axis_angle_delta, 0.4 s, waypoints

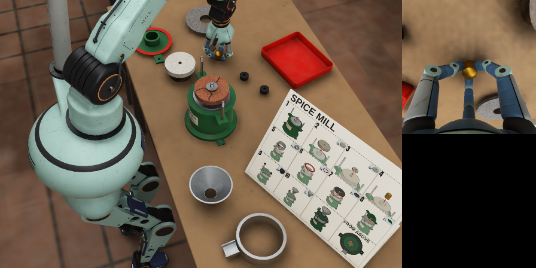R 420 249 17, 0 1 -100, -38 93 1, 21, tips 0 -19 146, 17 11 147, -14 8 146. Base. Camera -63 -894 1275, 20 54 -82, 94 -34 0

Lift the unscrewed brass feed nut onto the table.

position: 0.0 0.0 -0.1; gripper: 13.9; thumb: 0.0 -5.9 0.1; index: 5.2 2.9 0.1; middle: -5.3 3.1 0.2
base: 0.0 0.0 0.0
